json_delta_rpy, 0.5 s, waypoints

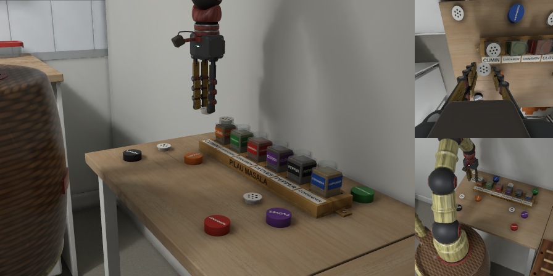R 513 396 134, 0 1 -100, 37 -93 -1, 37. Base. Camera 325 -761 416, 16 94 -31, 99 -16 1

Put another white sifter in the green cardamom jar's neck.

{"arm": {"position": {"x": 74.5, "y": -75.5, "z": 5.1}, "rotation": {"roll": -0.3, "pitch": -0.1, "yaw": 0.0}, "grip": 0.26}, "base": {"forward": 0.0, "left": 0.1, "turn_left": 0.0}}
